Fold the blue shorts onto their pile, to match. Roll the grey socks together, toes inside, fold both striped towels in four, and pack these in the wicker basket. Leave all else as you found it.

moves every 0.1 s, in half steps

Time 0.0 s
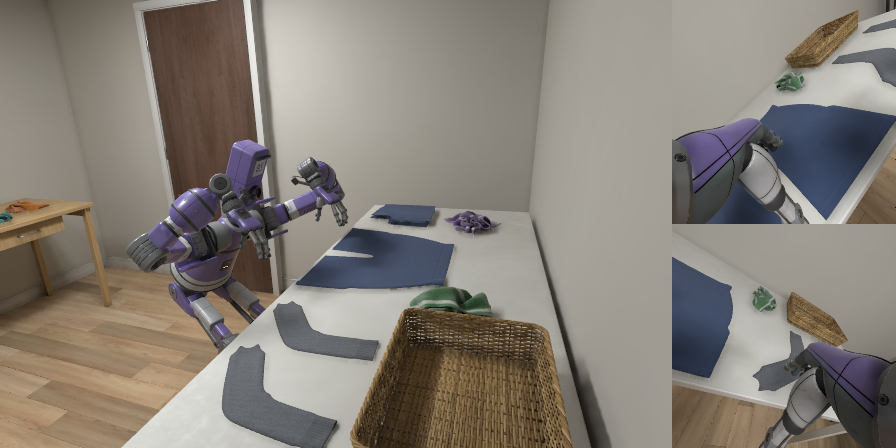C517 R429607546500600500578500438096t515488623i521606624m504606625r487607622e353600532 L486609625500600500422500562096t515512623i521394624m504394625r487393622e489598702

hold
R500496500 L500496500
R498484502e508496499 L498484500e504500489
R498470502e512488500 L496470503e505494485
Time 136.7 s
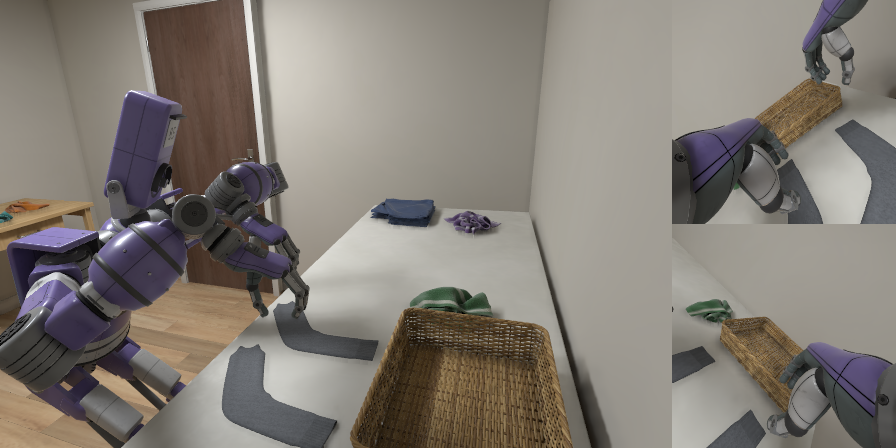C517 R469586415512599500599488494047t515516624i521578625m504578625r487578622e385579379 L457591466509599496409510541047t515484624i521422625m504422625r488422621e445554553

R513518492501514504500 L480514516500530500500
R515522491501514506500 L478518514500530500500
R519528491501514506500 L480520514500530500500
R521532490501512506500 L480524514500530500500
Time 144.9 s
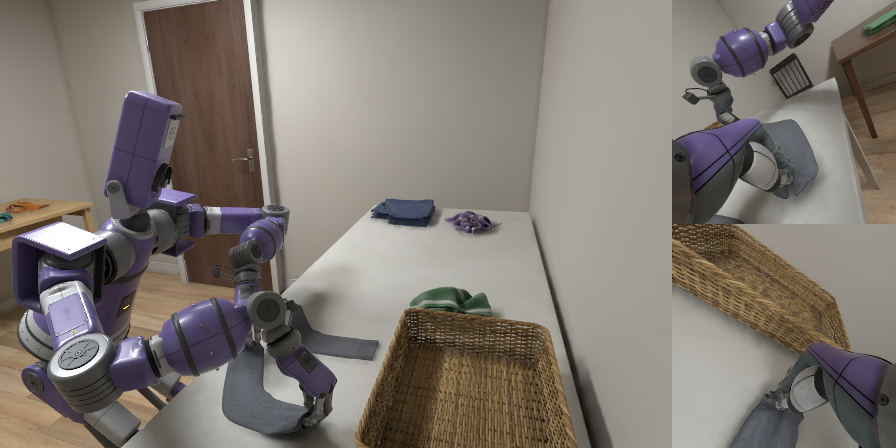C517 R482636408489599505589512455000t513541625i521550625m504551627r487547622e395596387 L436636468503598483481517597000t515458624i521451625m505450627r488453622e442592574

R522466508500486500500 L500466488500486500500
R526470510500488500500 L499470486500488500500
R528476509500490500500 L499476484500490500500e511486480
R526482508500492500500 L499482486500492500500
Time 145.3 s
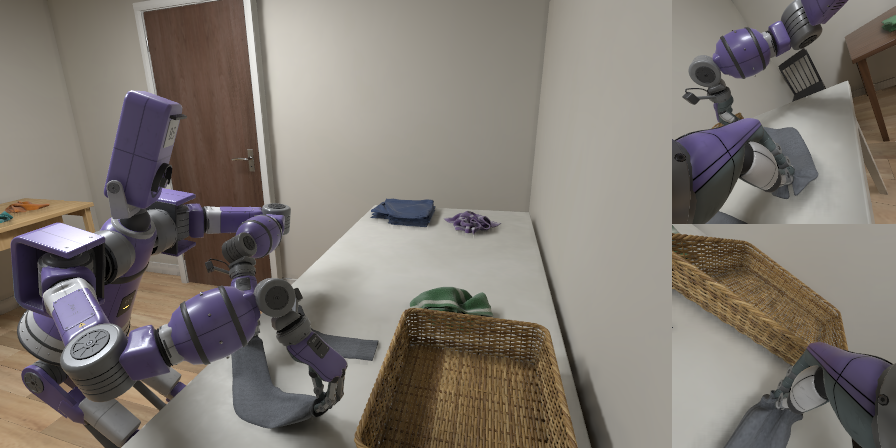C517 R487631409489599504592512462000t513541625i521550625m504551627r487547622e400593389 L436631465505598483473517595000t515458624i521451625m505450627r488453622e444589571

R521488506500492500500 L500488488500494500500
R515492503 L501492492500494500500
R509496503
hold
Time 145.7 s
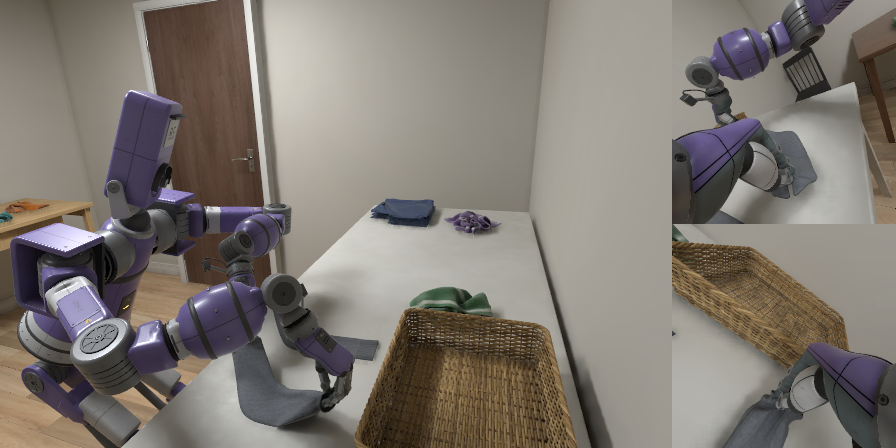C517 R490629410488599504593512465000t514541625i521550625m504551627r487547622e402592392 L436629464505598484470517594000t515458624i521451625m505450627r488453622e445589568

R500500500
hold
hold
hold
hold
R500500498
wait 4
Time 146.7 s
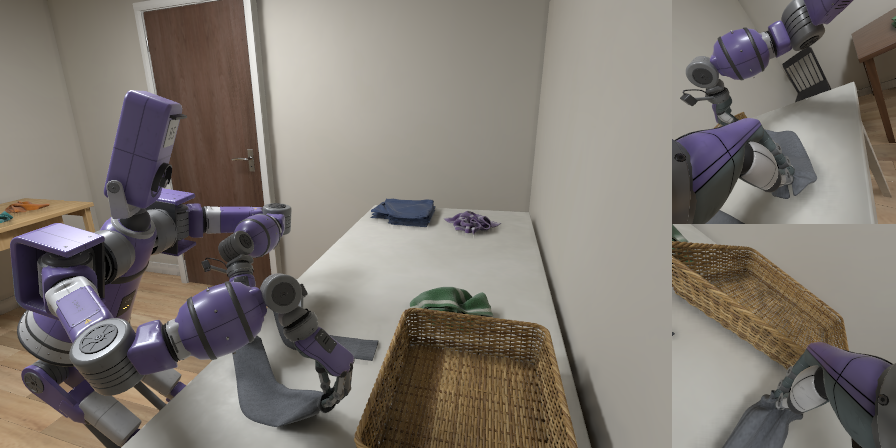C517 R489629410489599504593512465000t514541625i521550625m504551627r487547622e402592392 L436629464505599484470517594000t515458624i521451625m505450627r488453622e445589568

B500504500
B500510500
B501515500
B501520500
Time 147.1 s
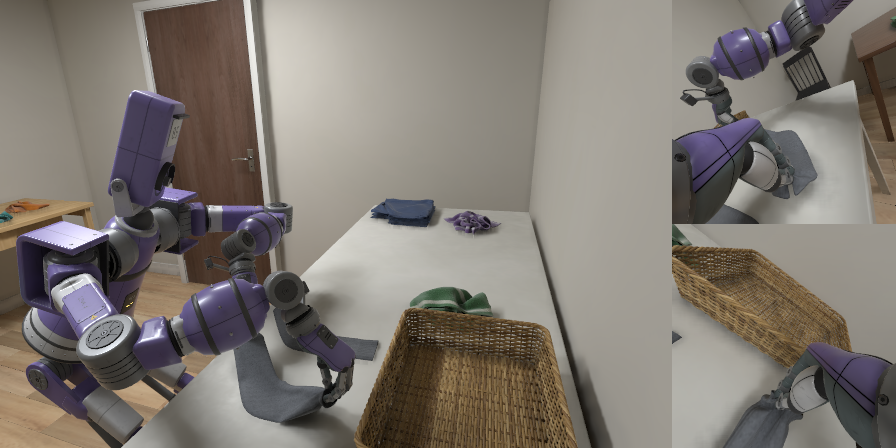C517 R491629414489599504593512465000t514541625i521550625m504551627r487547622e403592395 L437629468505599484470517594000t515458624i521451625m505450627r488453622e446589571

B501525500
B501529500
B502532500
B502535500
